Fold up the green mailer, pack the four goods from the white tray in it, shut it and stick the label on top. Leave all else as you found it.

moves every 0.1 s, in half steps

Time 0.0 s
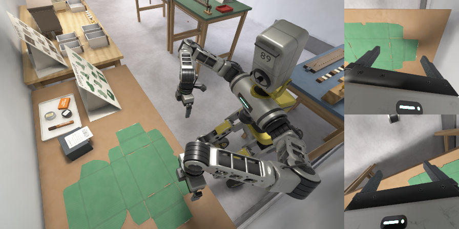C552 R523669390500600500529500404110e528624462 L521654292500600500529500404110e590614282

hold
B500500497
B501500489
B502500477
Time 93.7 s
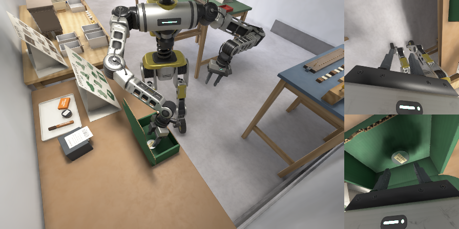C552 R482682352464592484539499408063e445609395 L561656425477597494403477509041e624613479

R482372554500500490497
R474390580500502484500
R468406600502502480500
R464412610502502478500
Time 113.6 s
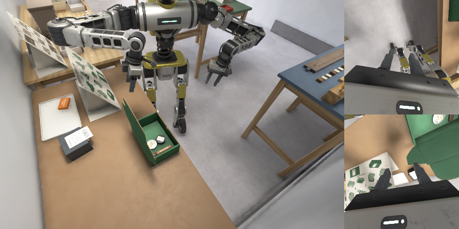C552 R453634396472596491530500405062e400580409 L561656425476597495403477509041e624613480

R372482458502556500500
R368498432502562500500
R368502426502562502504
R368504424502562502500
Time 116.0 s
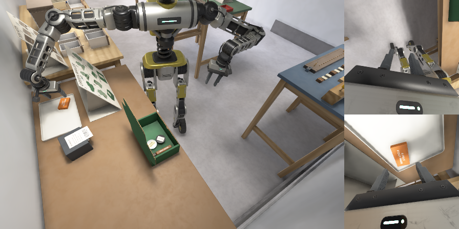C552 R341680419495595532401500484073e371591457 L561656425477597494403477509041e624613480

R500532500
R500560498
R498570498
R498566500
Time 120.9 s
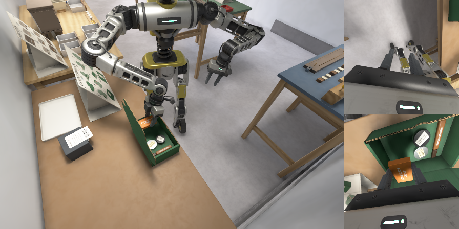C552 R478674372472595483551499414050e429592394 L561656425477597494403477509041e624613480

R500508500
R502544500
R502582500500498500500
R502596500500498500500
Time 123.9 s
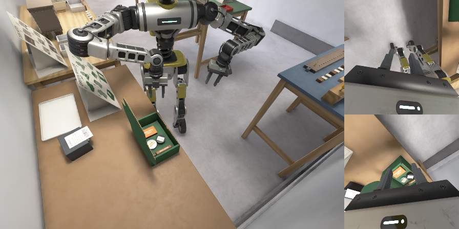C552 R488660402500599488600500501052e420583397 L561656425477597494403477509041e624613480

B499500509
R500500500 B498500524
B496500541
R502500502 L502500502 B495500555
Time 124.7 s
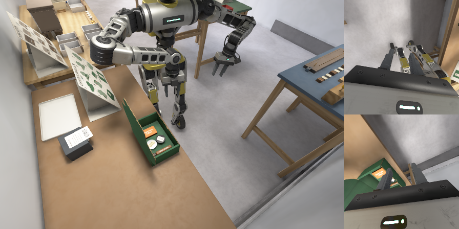C552 R510660406503599488597500526052e446584384 L575656448479597489404477484041e621613517

B495500551
B497500537
R498500500 B498500520
R498500498 B502500507
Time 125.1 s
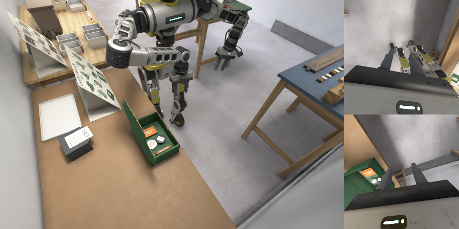C552 R519660410505599489593500537052e458584380 L579656459480597486407477472041e617613533

L500500498 B509500506
R500500498 B519500513
B529501522
B539501529
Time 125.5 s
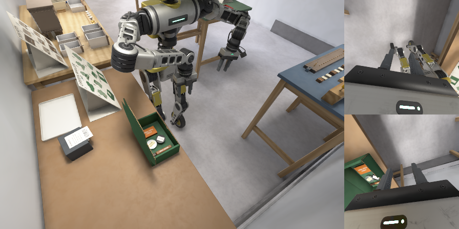C552 R526660405505599489591500541052e466583373 L584656456481597485408477469041e620613531

B547501535
B553502540
L500500500 B559503545
B564503548
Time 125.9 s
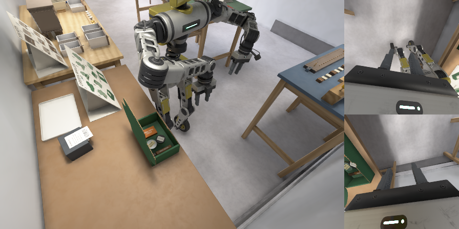C552 R550660391506599489586500551052e494583352 L602656449483597483412477458041e628613527

L502502502 B567503550
B568503551
B568503552
B567503551
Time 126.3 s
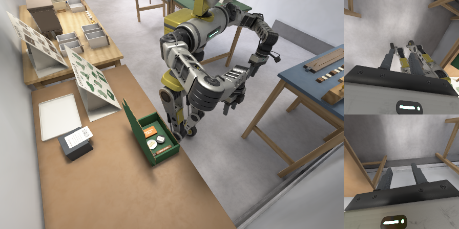C552 R583660377508599491577500564052e534583330 L626656442486597481419477445041e639613524

L500500500 B564503548
B559503544
R500500502 B553502540
B547502536
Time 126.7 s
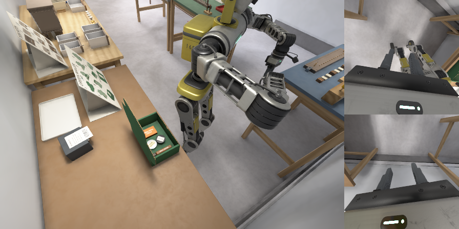C552 R615660370509599492568500574052e572583317 L648656440488597479428477435041e650613523

B539501530
B530500522
L498498500 B520500515
R496498500 L498498498 B510500508
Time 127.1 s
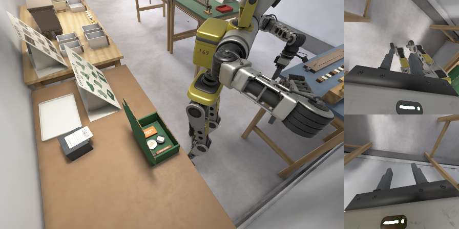C552 R631660368509599493562500578052e593584311 L659656440490597478433477430041e655613523

B502500501
B499500494
B500500489
B501500484
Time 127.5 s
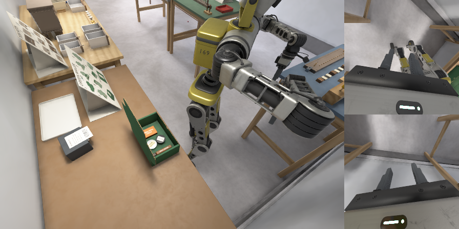C552 R630660367510599492563500578052e592583311 L659656438490597478432477431041e657613521

B501500479
R500500498 B501500474
R498500498 B501500469
B501500464
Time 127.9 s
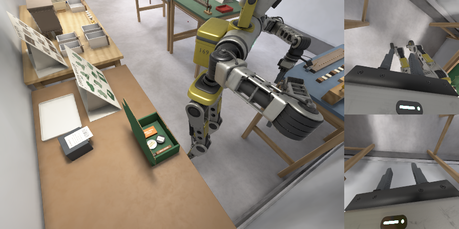C552 R626660362509599492569500573052e583583309 L660656431488597479427477436041e664613514

B502500459
B502500454
L500500498 B501500450
B501500445
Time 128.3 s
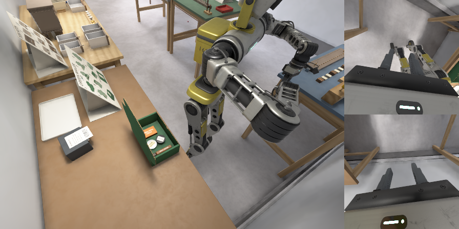C552 R617660354508599491578500563052e567584308 L660656418485597481419477447041e675613500

B501500441
B502500438
B502500434
B502500431
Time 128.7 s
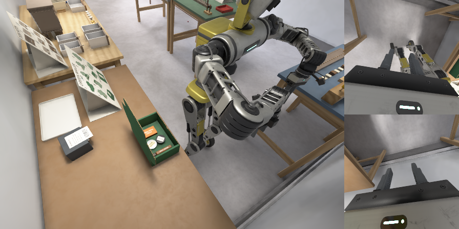C552 R603660346506599489588500547052e545584310 L657656401482597484410477463041e687613478

B501500428
R498500500 B501500425
B502500422
B502500420
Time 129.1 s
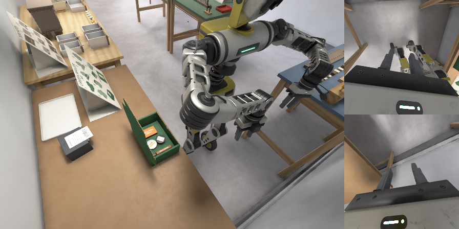C552 R583660341503599488597500526052e519584318 L649656381479597489404477484041e695613450

B502499418
B502499416
L498500500 B502500415
B502500414
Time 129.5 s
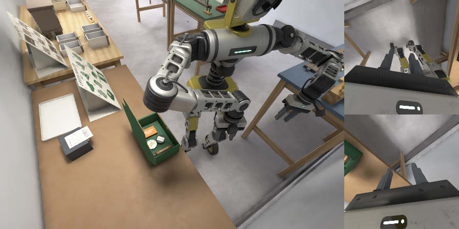C552 R561660339500599488600500501052e493584333 L635656362477597494403477508041e697613417

B502500414
B502500413
B502500413
B502500414
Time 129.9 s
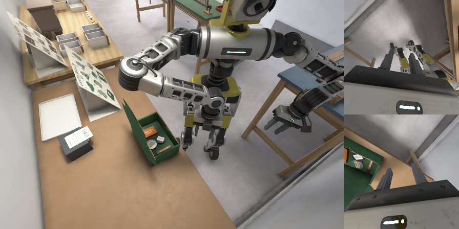C552 R539660343497599488597500475052e472584356 L616656347476597501408477533041e690613383

B502500415
B502500415
B502500416
B502500418
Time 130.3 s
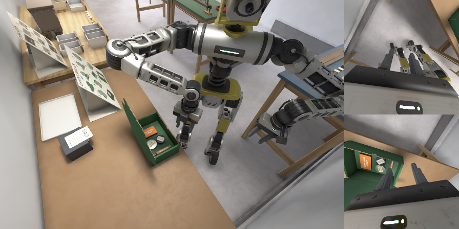C552 R521660352495599489589500454052e457584382 L597656338477597506418477553041e675613353

B502500420
B502500423
B502500425
B502500428
